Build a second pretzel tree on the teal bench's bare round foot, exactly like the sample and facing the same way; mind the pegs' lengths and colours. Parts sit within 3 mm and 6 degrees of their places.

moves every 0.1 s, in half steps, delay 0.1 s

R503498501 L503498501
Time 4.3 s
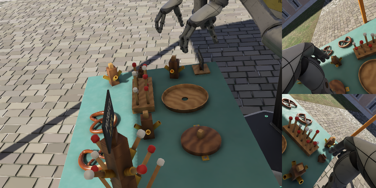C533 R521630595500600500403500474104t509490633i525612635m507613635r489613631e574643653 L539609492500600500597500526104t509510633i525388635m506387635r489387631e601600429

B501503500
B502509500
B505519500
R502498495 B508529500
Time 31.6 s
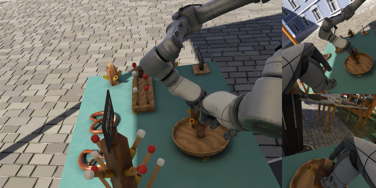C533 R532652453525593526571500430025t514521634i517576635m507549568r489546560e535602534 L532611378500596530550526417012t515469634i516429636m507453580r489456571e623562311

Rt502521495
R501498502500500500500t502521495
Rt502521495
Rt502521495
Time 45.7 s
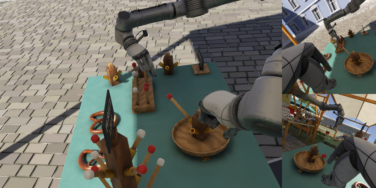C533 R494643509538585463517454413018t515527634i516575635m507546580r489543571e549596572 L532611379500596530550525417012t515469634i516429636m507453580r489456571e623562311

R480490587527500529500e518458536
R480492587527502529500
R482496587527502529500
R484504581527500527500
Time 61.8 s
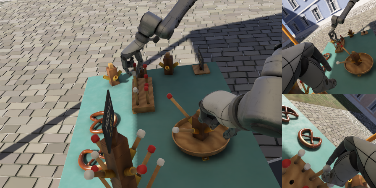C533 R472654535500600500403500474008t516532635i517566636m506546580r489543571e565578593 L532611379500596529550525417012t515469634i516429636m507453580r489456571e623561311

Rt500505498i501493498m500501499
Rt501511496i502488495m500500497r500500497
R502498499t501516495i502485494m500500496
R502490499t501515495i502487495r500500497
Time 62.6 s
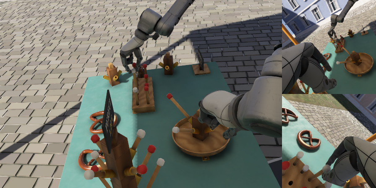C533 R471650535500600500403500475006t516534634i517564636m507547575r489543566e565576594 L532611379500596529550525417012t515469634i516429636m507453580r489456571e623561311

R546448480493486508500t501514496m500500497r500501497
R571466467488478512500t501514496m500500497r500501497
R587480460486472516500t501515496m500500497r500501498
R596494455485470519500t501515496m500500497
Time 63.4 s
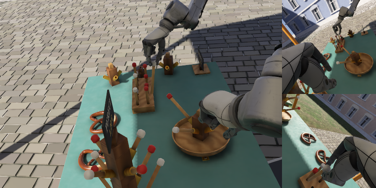C533 R498638521482597484417476449006t516534634i517564636m507548568r489547560e585569605 L532611379500596530550526417012t515469634i516429636m507453580r489456571e623562311

R599508452486470522500t501514496
R600508453487470524500t501514496
R601506455488470526500t501514496
R599506456491472527500t501515496
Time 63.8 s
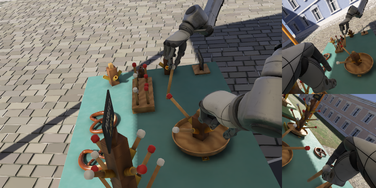C533 R517639511471591471435459436006t516534634i517564636m507549568r489547560e599582609 L532611379500596530550526417012t515469634i516429636m507453580r489456571e623562311

R598506454492474529500t501515496
R597506453492474529500t501515496
R597506453493472530500t501515496
R597508453494474529500t501515496
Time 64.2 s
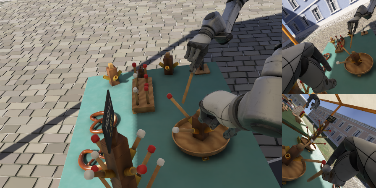C533 R534640502461583461455446429006t516534634i517564636m507549568r489547560e616600609 L532611379500596530550525417012t515469634i516429636m507453580r489456571e623562311

R596510451495476531500t501515496
R589512450495476531500t501515495
R577516449496478529500t501515495
R553520454497484521500t501515495
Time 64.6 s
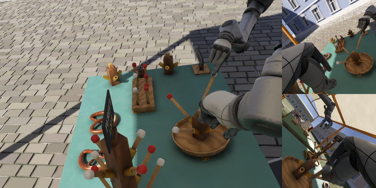C533 R555641490450571450484436425006t516534634i517564636m507549568r489547560e634614603 L532611379500596530550525417012t515469634i516429636m507453580r489456571e623562311

R524522464497490512500t501514496
R503518479t501514496
Rt501514496
R502502499t501514496
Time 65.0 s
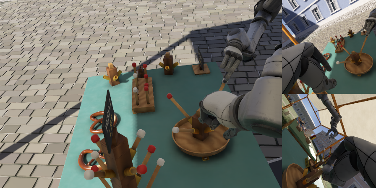C533 R561645482446564445497434425006t516534634i517564636m507549568r489547560e639623597 L532611378500596530550525417012t515469634i516429636m507453580r489456571e622562311

Rt501514496
Rt501514496
Rt501514496
Rt501514496
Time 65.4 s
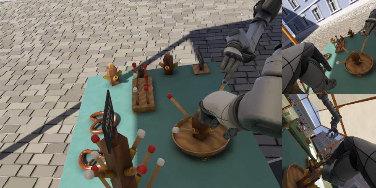C533 R561645482447564445497434425006t516534634i517564636m507549568r489547560e638623597 L532611378500596529550525417012t515469634i516429636m507453580r489456571e623562311

R500500504t501514496
Rt501514496
Rt501514496
Rt501514496
Rt501514496
Rt501514496
R502498499498500501500t501514496
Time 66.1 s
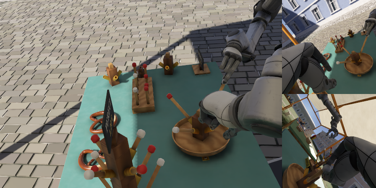C533 R560645483447564445497434425006t516534634i517564636m507549567r489547560e638623597 L532611378500596530550525417012t515469634i516429636m507453580r489456571e623562311

R500498500497500504500t501514496
R500498500497500504500t501514496
R499500498t501514496
R499502498t501514496
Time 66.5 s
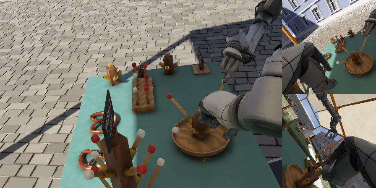C533 R560645482446563444498432426006t516534634i517564636m507549567r489547560e640624596 L532611378500596530550525417012t515469634i516429636m507453580r489456571e623562311

R498502496t501514496
R498502496t501514496
R497504495t501514496
R497506495t501514496
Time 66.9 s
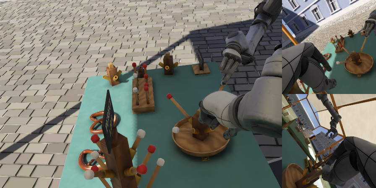C533 R559646481446563444498432426006t516534634i517564636m507549567r489547560e639625595 L532611378500596530550525417012t515469634i516429636m507453580r489456571e623562311

R496506495t501514496
Rt501514496
Rt501514496
Rt501514496
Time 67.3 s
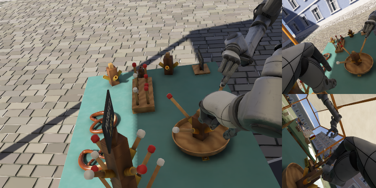C533 R558647481446563444498432426006t516534634i517564636m507549567r489547560e638627594 L532611378500596530550525417012t515469634i516429636m507453580r489456571e623562311

Rt501514496
R502500499t501514496
R497506495t501514496
R490514489t501514496
R490518489496498502500t501514496
R494518492494500505500t501512497i502488496
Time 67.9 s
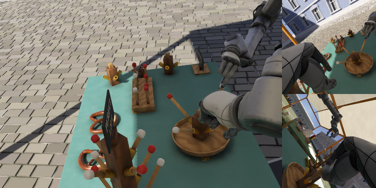C533 R557649479446563444498432426006t516534634i517564636m507549567r489547560e637628593 L532611378500596529550525417012t515469634i516429636m507453580r489456571e623562311

R499512498t500504499i501496499
Rt500499500i500501500
hold
R500500500i500501500
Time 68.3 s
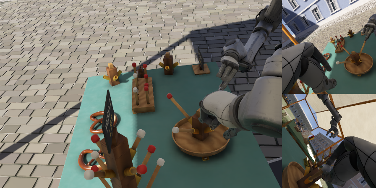C533 R557651478444560442500430428008t516533634i517565636m507549567r489547560e640632589 L532611378500596530550525417012t515469634i516429636m507453580r489456571e623562311

Rt500499500
Rt499498500i499502500
Rt499493499i499508499m500500502r500499503
Rt499493500i499509500m500497505r500498506
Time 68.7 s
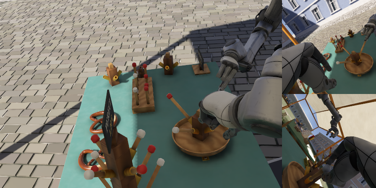C533 R556651478444560442500430428010t515531634i517567636m507549567r489547560e640632589 L532611378500596530550525417012t515469634i516429636m507453580r489456571e622562311

Rt500496500i500506500m500500506r500497507
Rt500500501m500500504r500498506
R509488509m500500507r500499505
R517478521500498500500t500501500
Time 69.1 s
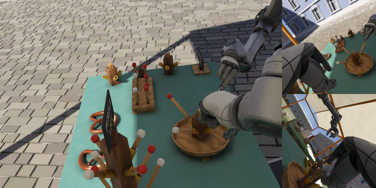C533 R556651478444560442500430428020t514525634i516575636m507547573r489544567e640632589 L532611378500596530550525417012t515469634i516429636m507453580r489456571e623562311

R508470539504496500500m500500505e501464533
R489468554510494502500e479446548
R458474565517492503500e444428559
R434484570521490503500e420416559
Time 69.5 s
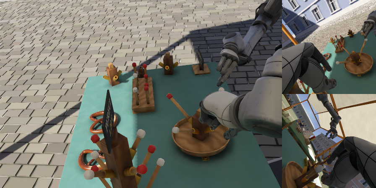C533 R557646485446562443502433426018t515526634i516575636m507547579r489543571e639625596 L532611378500596530550526417012t515469634i516429636m507453580r489456571e623562311

R421490570521488503500e410416548
R418490569523488502500e410416540
R417490567523488502500e414420529
R416492565523488502500e416424519
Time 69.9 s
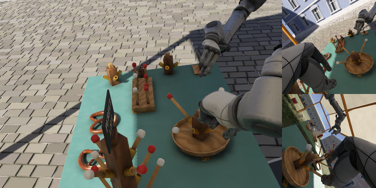C533 R542644500449569449509445417018t515526634i516575636m507547580r489543571e622607606 L531611379500596529550525417012t515469634i516429636m507453580r489456571e623562311

R416492565523488502500
R416494565523488502500
R416494565523486502500
R416492565523486502500
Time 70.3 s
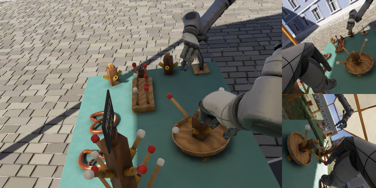C533 R525643514453576456518459410019t515526634i516575636m507547580r489543571e606593609 L532611379500596529550525417012t515469634i516429636m507453580r489456571e623562311

R416492565524486499500
R416494565524484499500
R416492565524484499500
R418492565523486498500
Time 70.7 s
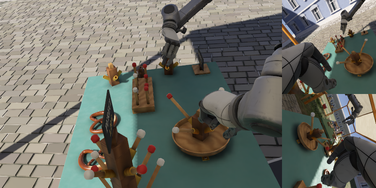C533 R507642528457583464529474408019t515526634i516575636m507547580r489543571e591584607 L532611379500596529550525417012t515469634i516429636m507453580r489456571e623562311

R418494565523486498500
R417496563521484498500
R418498560521484498500
R422502558521484497500
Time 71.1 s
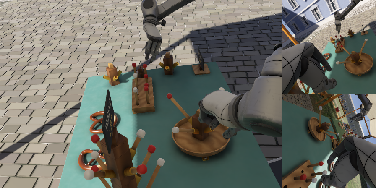C533 R489642543462588472539487409019t515526634i516575636m507547580r489543571e576584599 L532611379500596529550525417012t515469634i516429636m507453580r489456571e623562311

R430510552521486497500
R439518543519488497500
R462522527513492498500
R485524510
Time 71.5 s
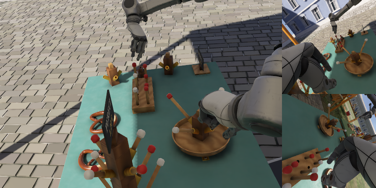C533 R474644555467592479548497413019t515526634i516575636m507547580r489543571e559586586 L531611379500596529550525417012t515469634i516429636m507453580r489456571e623562311

R500518500504500500500
hold
hold
hold
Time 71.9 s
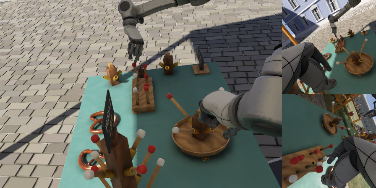C533 R472647557468593481550499413019t515526634i516575636m507547580r489543571e555587582 L532611379500596529550525417012t515469634i516429636m507453580r489456571e623562311

hold
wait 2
R505496496
hold
hold
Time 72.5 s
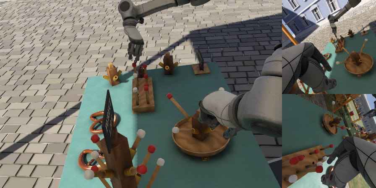C533 R472647556468593481550500413019t515526634i516575636m507547580r489543571e555587582 L532611379500596529550525417012t515469634i516429636m507453580r489456571e623562311

hold
R504512500
R504528500
R504534500
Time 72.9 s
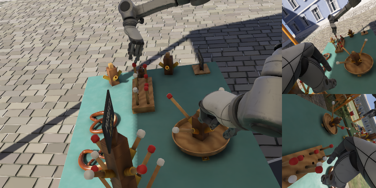C533 R472648556468593481550500413019t515526634i516575636m507547580r489543571e556588583 L532611379500596529550525417012t515469634i516429636m507453580r489456571e623562311

R503530501
R504516500
R504504498
hold
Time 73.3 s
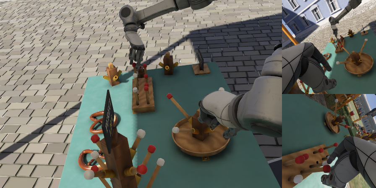C533 R472654556468593481550499413019t515526634i516575636m507547580r489543571e555591581 L532611379500596529550525417012t515469634i516429636m507453580r489456571e623562311

Rt501502500i500497500
Rt501505500i500494500
Rt501505500i500494500
Rt501505500i500494500
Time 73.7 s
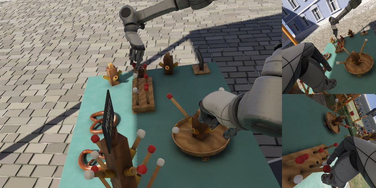C533 R472655556468593481550500413013t515530634i517571636m507547580r489543571e555591581 L532611379500596529550525417012t515469634i516429636m507453580r489456571e623562311

Rt500504500i500493500
Rt501504500i501493500
Rt500500499i500497499
Rt500506498i501494497
